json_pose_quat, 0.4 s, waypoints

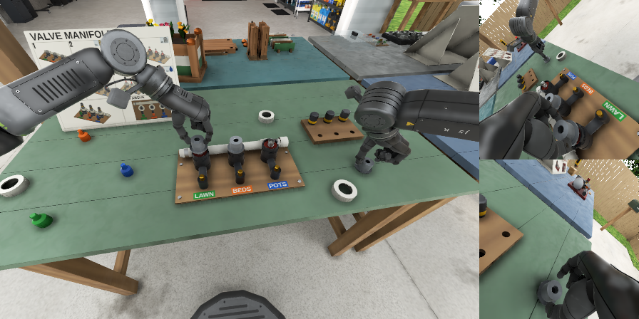R 455 -418 42, 0 0 -100, 7 -100 0, 29, tips 15 17 124, 16 77 126, 6 44 74, -10 40 66, -22 39 60. L 504 59 112, 2 0 -100, 9 100 0, 16, tips 16 -25 124, 16 -67 125, 7 -45 62, -10 -43 56, -22 -42 51. Base. Head -6 41. Camera 141 -9 440, 66 -7 -75, -10 -100 1
{"right": {"position": [0.455, -0.418, 0.042], "rotation": [0.001, 0.999, 0.037, 0.000], "gripper": 0.029, "thumb": [0.015, 0.017, 0.124], "index": [0.016, 0.077, 0.126], "middle": [0.006, 0.044, 0.074], "ring": [-0.010, 0.040, 0.066], "little": [-0.022, 0.039, 0.060]}, "left": {"position": [0.504, 0.059, 0.112], "rotation": [0.008, 0.046, 0.999, 0.000], "gripper": 0.016, "thumb": [0.016, -0.025, 0.124], "index": [0.016, -0.067, 0.125], "middle": [0.007, -0.045, 0.062], "ring": [-0.010, -0.043, 0.056], "little": [-0.022, -0.042, 0.051]}, "base": [0.000, 0.000, 0.000], "head": [-0.100, 0.720]}

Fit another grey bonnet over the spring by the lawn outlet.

{"right": {"position": [0.456, -0.418, 0.030], "rotation": [0.001, 0.999, 0.037, 0.001], "thumb": [0.015, 0.016, 0.125], "middle": [0.006, 0.044, 0.073], "little": [-0.021, 0.039, 0.059]}, "left": {"position": [0.504, 0.058, 0.096], "rotation": [0.010, 0.046, 0.999, -0.004], "gripper": 0.001, "thumb": [0.017, -0.041, 0.120], "index": [0.018, -0.051, 0.120], "middle": [0.007, -0.045, 0.063], "little": [-0.021, -0.041, 0.051]}}
